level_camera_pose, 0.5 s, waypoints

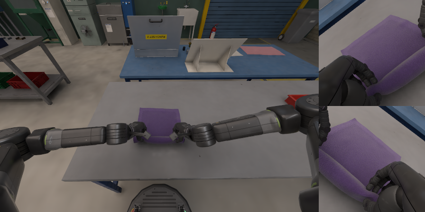R 90 557 285, -16 98 -7, -20 4 98, 17, tips 15 32 124, 21 63 125, 4 65 125, -12 59 122, -28 61 109. L -86 557 290, 16 99 -7, -18 -4 -98, 20, tips 16 -31 124, 21 -64 125, 4 -66 125, -12 -60 122, -28 -62 109. Base. Head 0 46. Camera 607, 0 73 68, 100 0 0
R523639321484598493480504598017t500500500i500500500m500500500r500500500l500500500 L478639322516599493482496402020t500500500i500500500m500500500r500500500l500500500 B500500500 E500500

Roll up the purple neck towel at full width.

R523639321484598491480506598018t500499500 L478639322516598491482494402017t499499500i500501500m500501500r500501500
